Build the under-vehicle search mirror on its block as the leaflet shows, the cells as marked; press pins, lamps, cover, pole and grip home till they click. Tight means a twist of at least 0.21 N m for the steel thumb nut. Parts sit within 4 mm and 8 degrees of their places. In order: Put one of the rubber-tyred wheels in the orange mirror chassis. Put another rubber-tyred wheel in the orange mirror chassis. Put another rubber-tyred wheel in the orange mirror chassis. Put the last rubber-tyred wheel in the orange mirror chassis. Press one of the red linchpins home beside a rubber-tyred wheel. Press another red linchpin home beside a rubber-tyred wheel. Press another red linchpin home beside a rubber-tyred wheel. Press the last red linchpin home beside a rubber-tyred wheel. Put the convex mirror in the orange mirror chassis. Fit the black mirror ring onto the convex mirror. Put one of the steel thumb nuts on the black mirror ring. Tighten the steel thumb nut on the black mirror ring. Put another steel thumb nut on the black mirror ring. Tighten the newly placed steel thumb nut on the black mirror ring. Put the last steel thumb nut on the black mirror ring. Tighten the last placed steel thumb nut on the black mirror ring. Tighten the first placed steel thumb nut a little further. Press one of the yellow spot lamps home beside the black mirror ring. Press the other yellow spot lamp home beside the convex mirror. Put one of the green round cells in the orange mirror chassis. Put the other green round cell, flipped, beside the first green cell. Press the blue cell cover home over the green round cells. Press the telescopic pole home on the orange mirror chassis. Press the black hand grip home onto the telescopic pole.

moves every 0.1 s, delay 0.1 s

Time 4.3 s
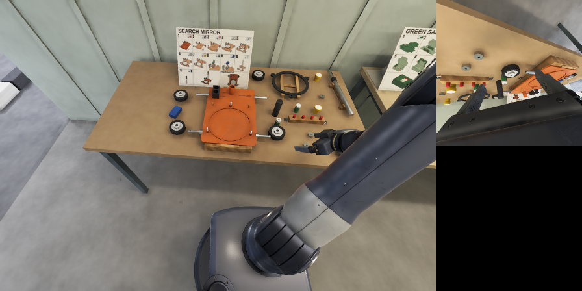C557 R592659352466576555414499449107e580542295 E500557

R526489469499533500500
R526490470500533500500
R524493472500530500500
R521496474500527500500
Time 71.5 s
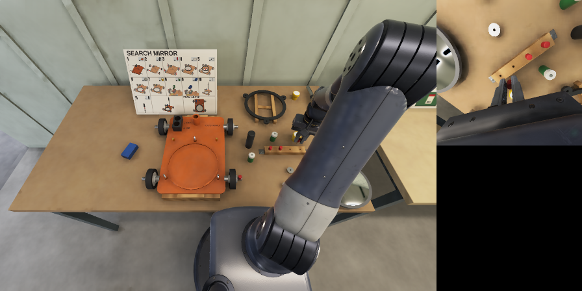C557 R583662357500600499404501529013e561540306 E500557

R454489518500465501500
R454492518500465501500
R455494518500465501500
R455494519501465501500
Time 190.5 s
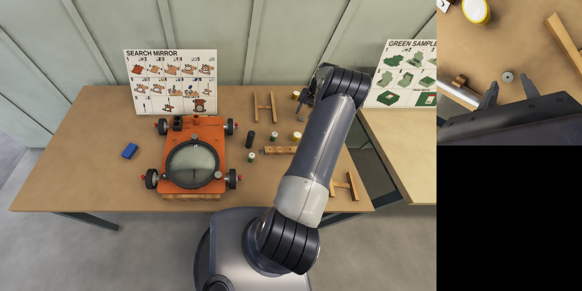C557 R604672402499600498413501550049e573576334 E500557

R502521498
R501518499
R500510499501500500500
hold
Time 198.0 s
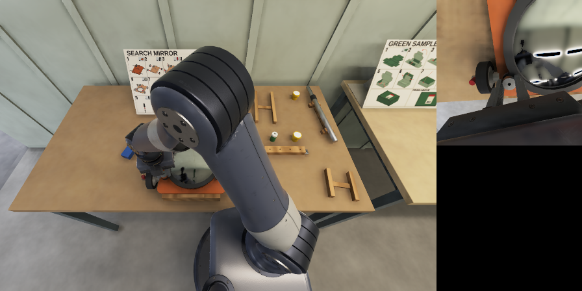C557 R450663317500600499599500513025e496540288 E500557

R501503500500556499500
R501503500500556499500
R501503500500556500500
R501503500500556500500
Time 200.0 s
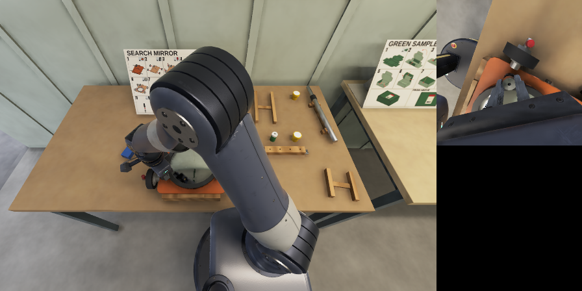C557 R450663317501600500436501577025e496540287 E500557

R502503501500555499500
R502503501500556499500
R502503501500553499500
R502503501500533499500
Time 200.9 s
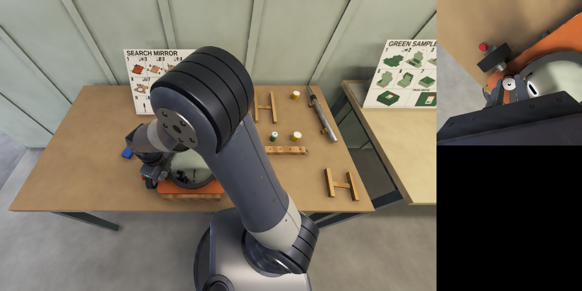C557 R450663317500600500531500595025e497540287 E500557

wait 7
R501500500500500500511
hold
hold
hold
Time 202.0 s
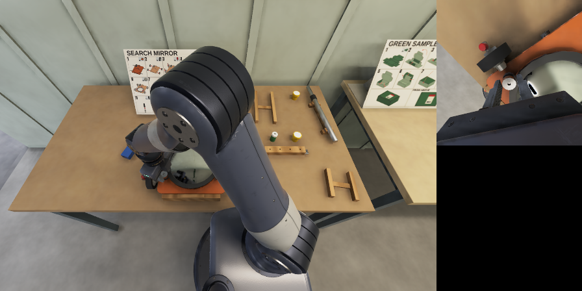C557 R450663317500600500531500595036e497540287 E500557

hold
R500501500500486499500
R501503500500464499500
R501503500500450500500
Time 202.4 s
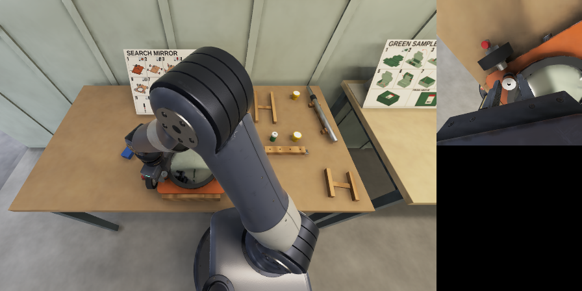C557 R450663317501600500515500599036e496541287 E500557

R501501500500446501500
R501500500500445500500
R501500500500444500500
R500501500499445500500
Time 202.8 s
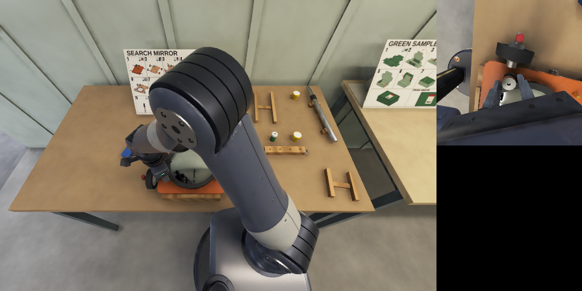C557 R450664317501600500439501579036e496541288 E500557

R500500500499446500500
R500500500500445500500
R501500500500445500500
R501501500500445500500
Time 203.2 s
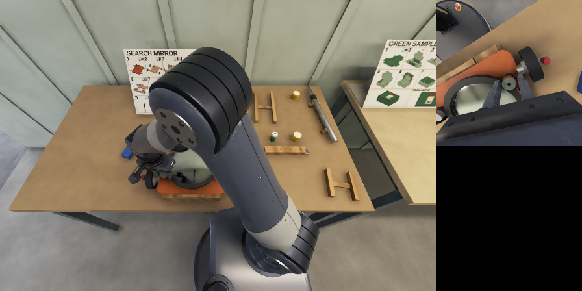C557 R450664317501600500400501509036e496541288 E500557

R501500500500445500500
R500500500500445500500
R500500500499445500500
R500501500499445500500
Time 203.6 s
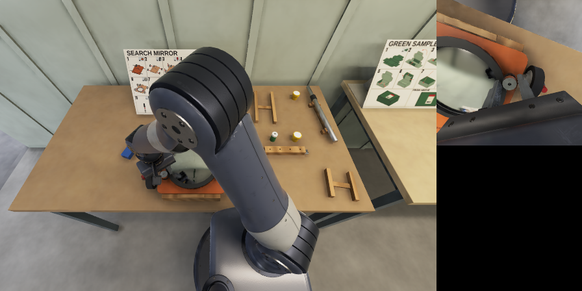C557 R450664317501600501427501432036e496541287 E500557

R501500500500445500500
R501500500500445500500
R501500499500445500500
R500501500500445500500
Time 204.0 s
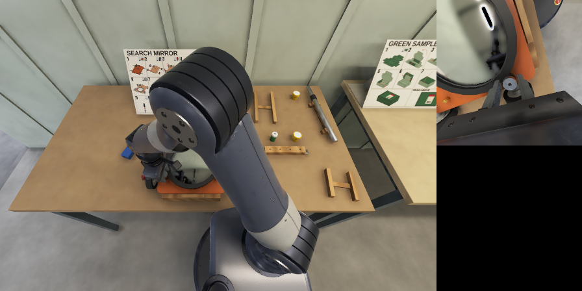C557 R450664317501600500500500400036e496541288 E500557

R500500500500445500500
R501500500499445500500
R501500500499445500500
R500500500500445501500
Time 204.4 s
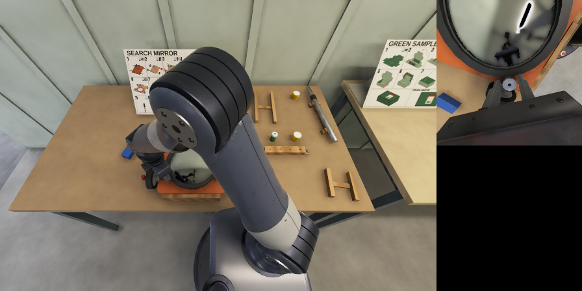C557 R450664317501600500574499432036e496541288 E500557

R500500499500445501500
R501500499500445500500
R501501500500445500500
R501501500500445500500
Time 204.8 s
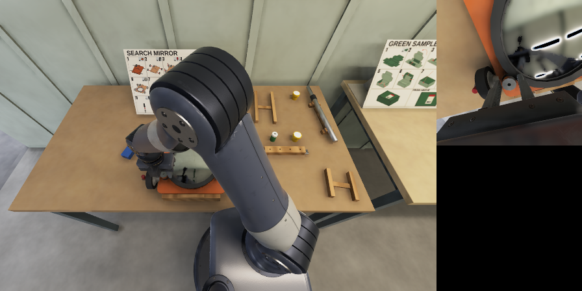C557 R450664317501600500600499509036e496541288 E500557

R501500500500446500500
R500500500500459500500
R500500500500481500464
hold
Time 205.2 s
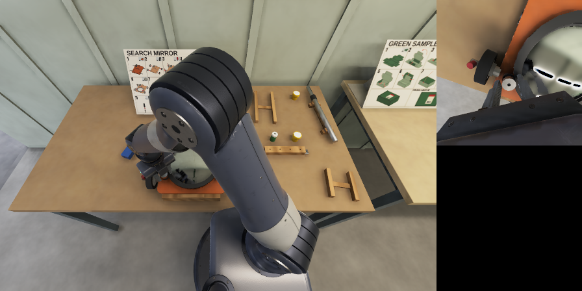C557 R450664317501600500573499569036e496541288 E500557

hold
hold
hold
R501500500500515500500
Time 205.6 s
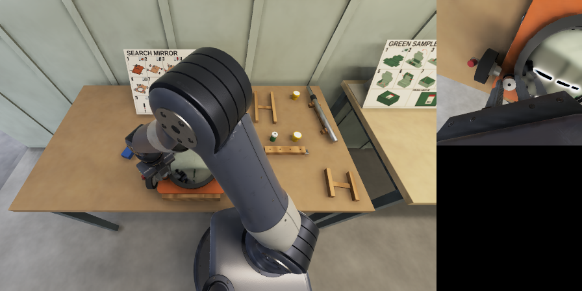C557 R450664317501600500572499570027e496541288 E500557

R501500500500537500500
R501500500500550500500
R501500500500554500500
R501500500500555500500
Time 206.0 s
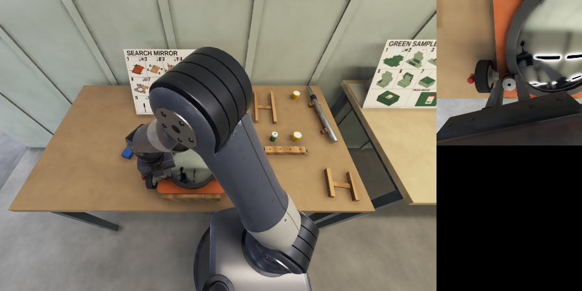C557 R450664317501600499598499520027e496541288 E500557

R501500500500555500500
R501500500501555500500
R501500500501555500500
R501500500500555500500
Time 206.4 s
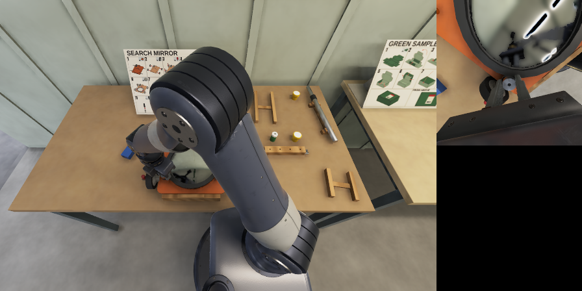C557 R450664317501600500581500442027e496541288 E500557

R501500501500556500500
R501500501500555500500
R501500501500555500500
R500500501500555500500
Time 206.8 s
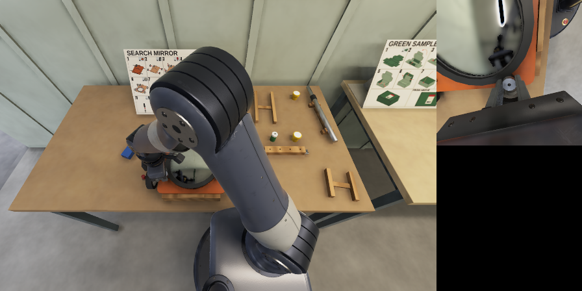C557 R450664317500600500512500401027e496541288 E500557

R501500501500555500500
R501500501500555500500
R501500501500554499500
R501500501500555499500
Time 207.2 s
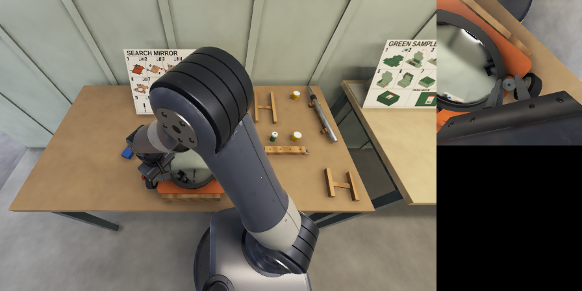C557 R450664317500600500435500424027e496541288 E500557

R501500501501555500500
R501500501501555500500
R501500501501555499500
R501500501500555499500
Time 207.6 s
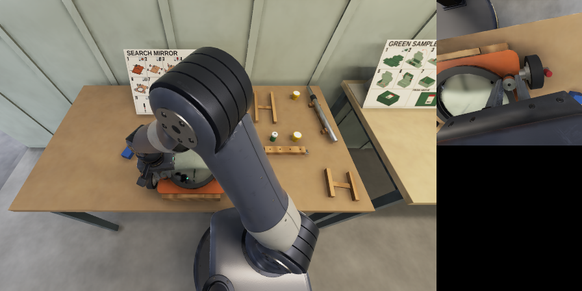C557 R450664317501600500400501497027e496541288 E500557

R501500501500555499500
R501500501501555499500
R501500501501555499500
R501500501500555500500
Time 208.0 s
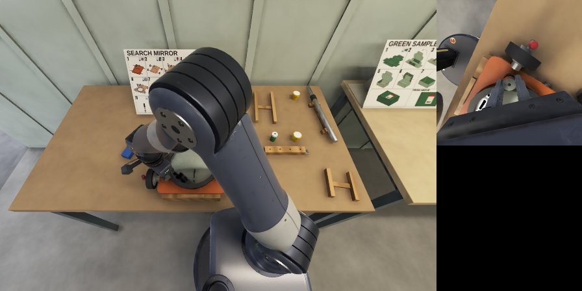C557 R450664317501600500430501571027e496541288 E500557

R501500501500555500500
R501500501500554499500
R501500501500555499500
R501500501500541500500
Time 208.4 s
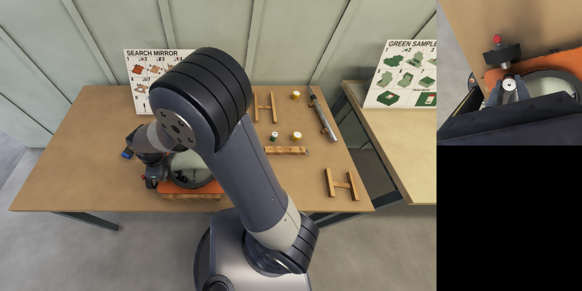C557 R450664317501600499505501600027e496541288 E500557

R501500501500519500500
hold
hold
R501500500500500500500
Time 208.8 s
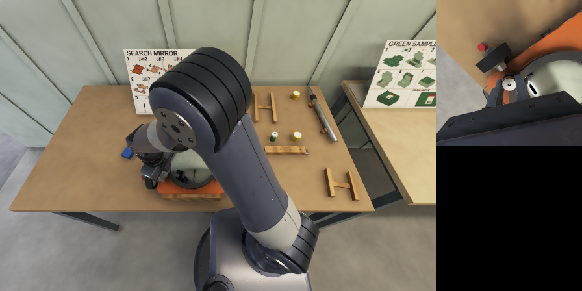C557 R450664317501600499532500595027e496541288 E500557

hold
hold
hold
R501500500500500500500
hold
hold
hold
R501500500500500500510
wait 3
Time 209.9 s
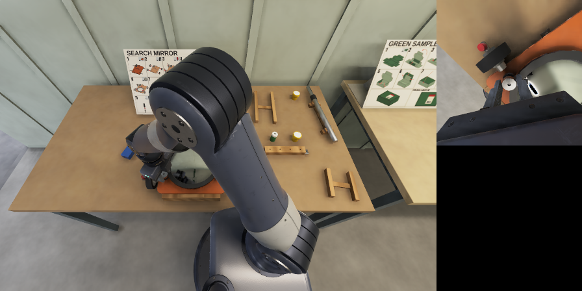C557 R450664317501600499532500595036e496541288 E500557

R500500500500499500500
R500500500500483500500
R501500500500461500500
R501500500500448500500
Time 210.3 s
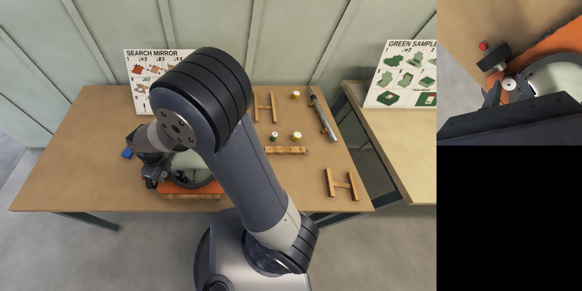C557 R450664317501600499522500597037e496541288 E500557

R501500500500445500500
R500501500500444500500
R500501500500445500500
R500500500500445500500
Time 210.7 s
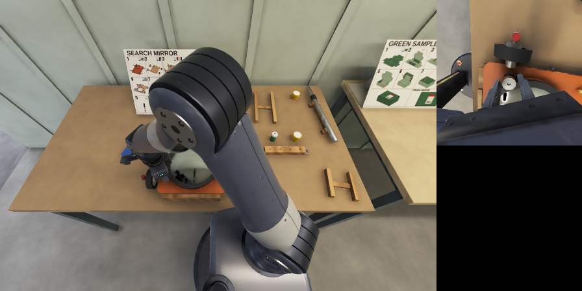C557 R450664317502600500446501584037e496541288 E500557

R501500500499445500500
R501500500499445500500
R501500500500445501500
R500500500500445501500
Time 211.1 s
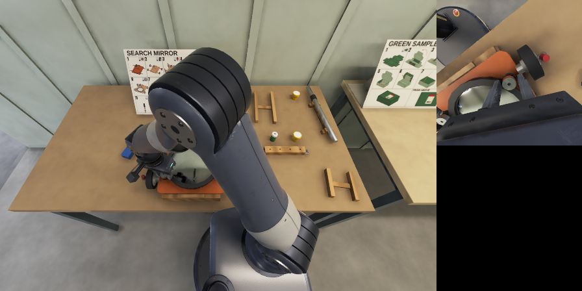C557 R450664317502600500401502517037e496541288 E500557

R500500500500445500500
R501500500500445500500
R501500500500445500500
R501501500500445500500
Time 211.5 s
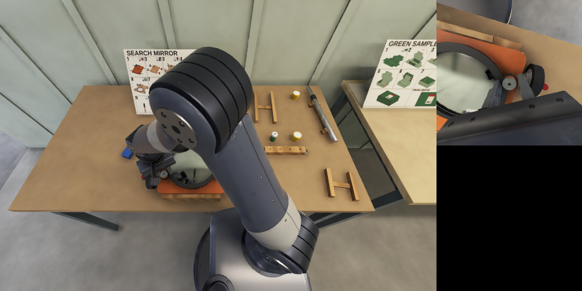C557 R450664317501600501421501439037e496541287 E500557

R500501500500445500500
R500500500500445500500
R500500500500446500500
R501500500500446500500
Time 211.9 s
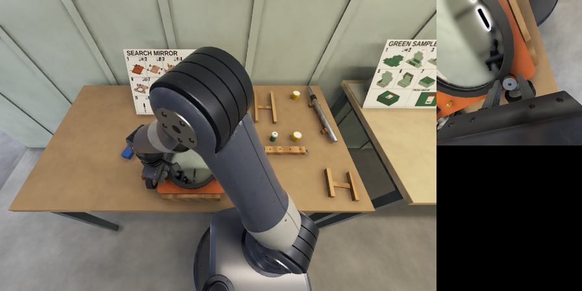C557 R450664317500600500492500400037e496541288 E500557

R501500500500445500500
R501500499500445500500
R500500499500445500500
R500500500500445500500
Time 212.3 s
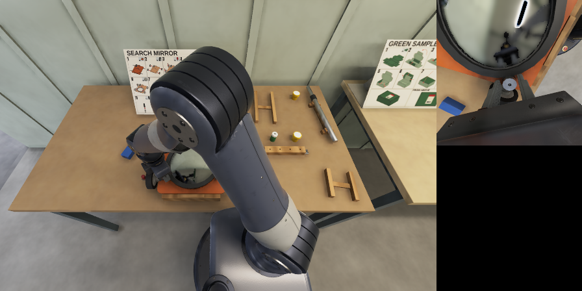C557 R450664317500600500568500427037e496541288 E500557

R501500500500445500500
R501500500500445500500
R501500500500445500500
R500501500500446500500
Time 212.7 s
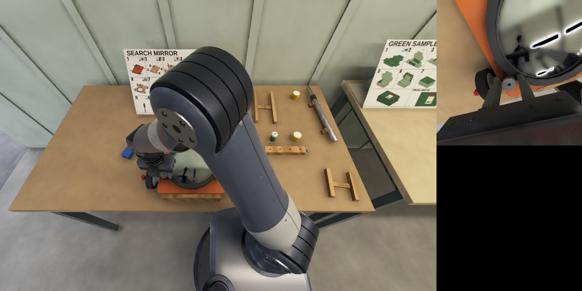C557 R450664317501600500600499501037e496541288 E500557

R500501500500446500500
R501500500500461500500
R501500500500483500463
hold
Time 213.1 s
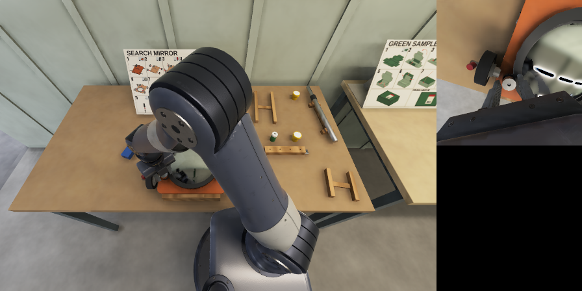C557 R450664317501600500574499567037e496541288 E500557

hold
hold
R501500500500501500500
R501500500500517500500
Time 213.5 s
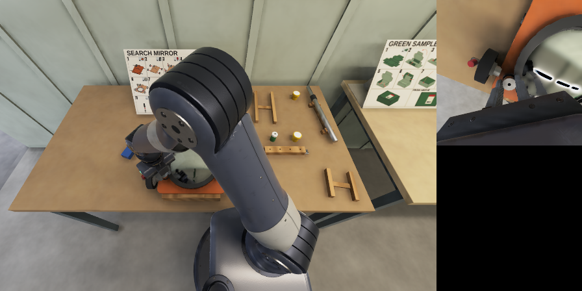C557 R450664317501600500572499570026e496541288 E500557

R501500500500539500500
R501500500500552500500
R501500500500555500500
R501500500500555500500
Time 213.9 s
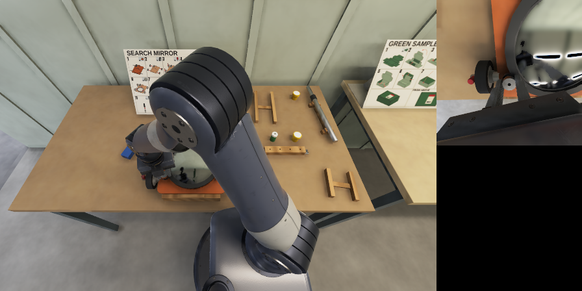C557 R450664317501600500598499518026e496541288 E500557

R501500500500555500500
R501500500500554500500
R501500500500555500500
R501500500500555500500
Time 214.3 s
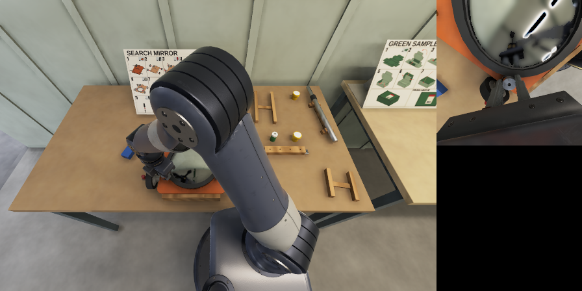C557 R450664317500600500580499440026e496541288 E500557

R500500500500555500500
R500500501500555499500
R500500501500554499500
R500500501501555500500
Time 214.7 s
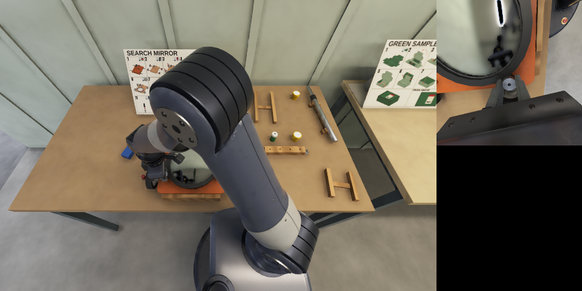C557 R450664317501600500510500401026e496541288 E500557

R500500501501556500500
R500500501501555500500
R501500501501555500500
R501500501501555500500
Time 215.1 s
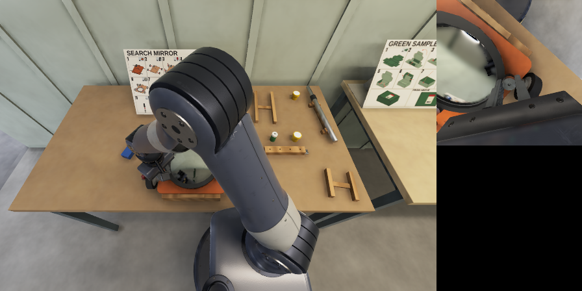C557 R450664317501600500433501426026e496541288 E500557

R501500501500554500500
R501500501500555500500
R501500501501556500500
R501500501501555499500
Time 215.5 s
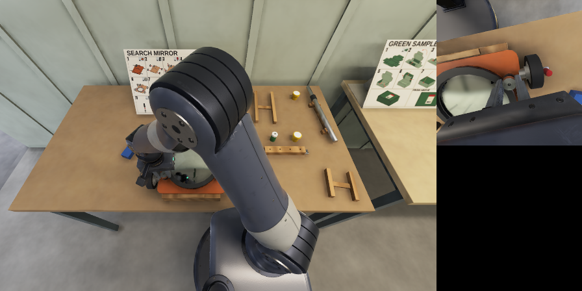C557 R450664317501600500400501499026e496541288 E500557

R501500501500555499500
R501500501500555500500
R501500501500555500500
R500500500500555500500
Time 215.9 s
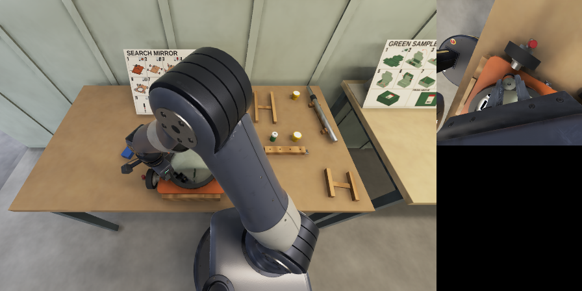C557 R450664317501600500431501573026e496541288 E500557

R500500500500555500500
R500500500500555499500
R500500501500555499500
R500500501501539500500
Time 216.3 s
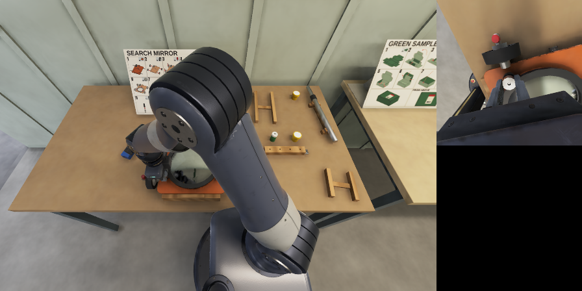C557 R450664317501600499507501600025e496541288 E500557

R500500501501517500500
hold
hold
R500500501500499500511
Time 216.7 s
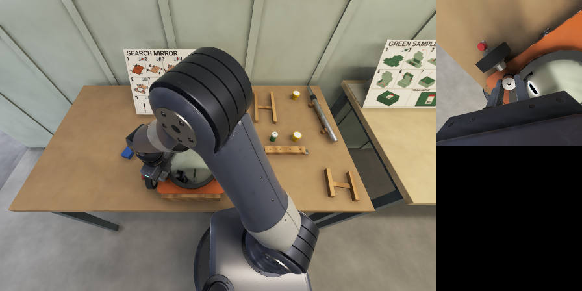C557 R450664317501600499532501595025e496541288 E500557

hold
hold
hold
R501501500501494500500
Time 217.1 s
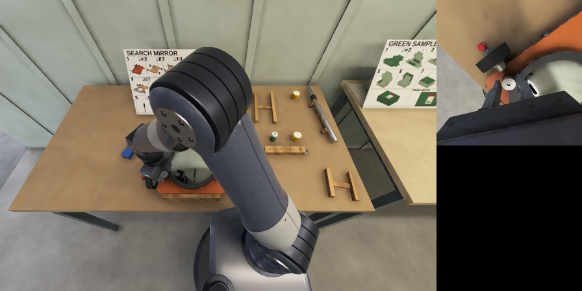C557 R450664317501600499531501595036e496541288 E500557

R501501500501475500500
R501500499500458500500
R500500499499451500500
R500500500499450500500
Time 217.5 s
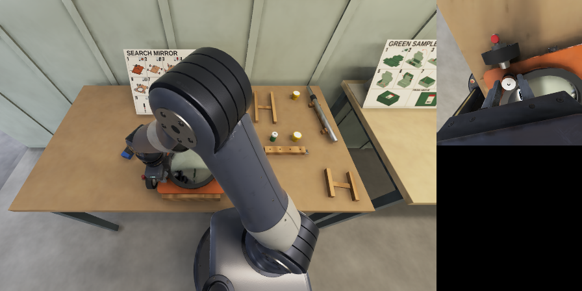C557 R450664317501600500488500599036e496541288 E500557

R501500500500449500500
R501500500500450501500
R500500500500450500500
R500500500500450500500
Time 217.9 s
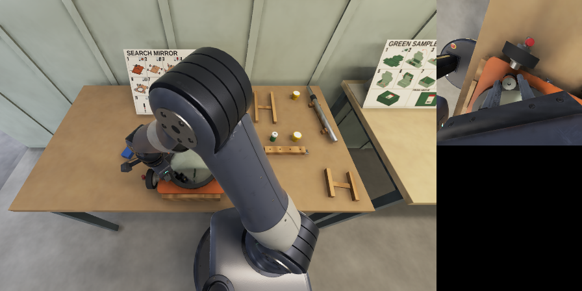C557 R450664317501600500423501564036e496541288 E500557

R501500500500450500500
R501500500499450500500
R501500500499450500500
R500500500500450500500
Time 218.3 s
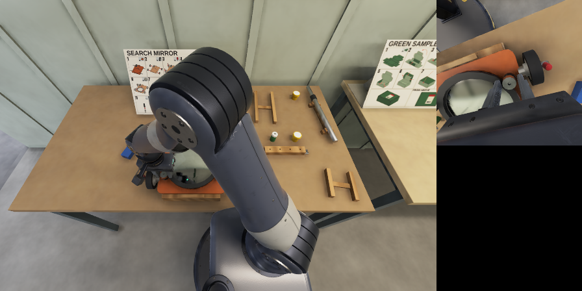C557 R450664317501600500400501494036e496541288 E500557

R500500500500450500500
R500501500500450500500
R501501500500450500500
R501500500500450500500
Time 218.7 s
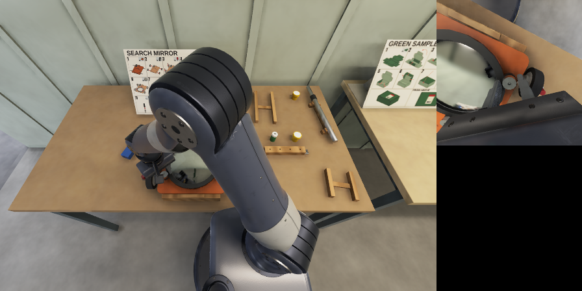C557 R450664317501600501432501427036e496541287 E500557

R501500500499450500500
R501500500499457500500
R500500500500475500500
R500500499500492501464
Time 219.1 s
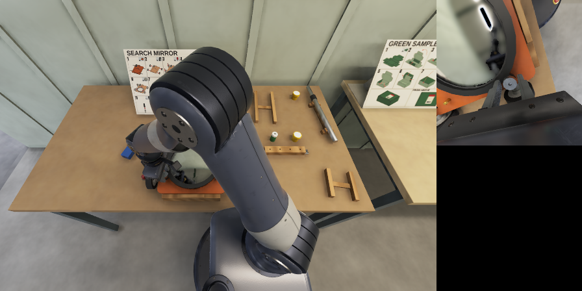C557 R450664317501600500492500400036e496541288 E500557

hold
R501500500
hold
R501500501500507500500
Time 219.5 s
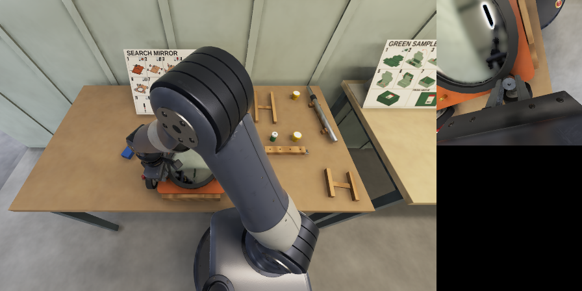C557 R450664317500600500495500400027e496541288 E500557

R501500501500526499500
R501500501500544499500
R501500501501551500500
R501500501501552500500
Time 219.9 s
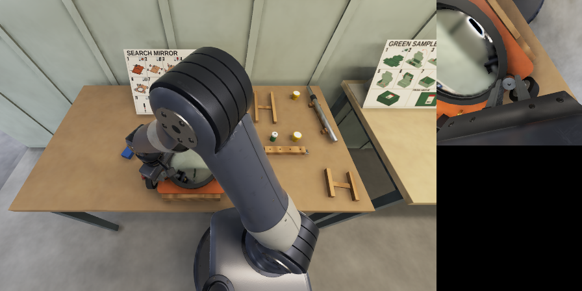C557 R450664317501600500452500412027e496541288 E500557

R501500501501552500500
R501500501500553500500
R501500501500553500500
R501500501500546500500
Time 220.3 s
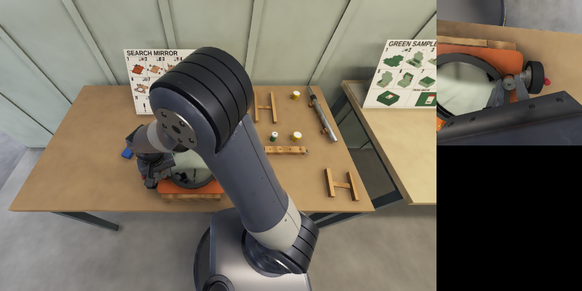C557 R450664317501600500404501471025e496541288 E500557

R501500501500527500500
hold
hold
R501500501500509499500
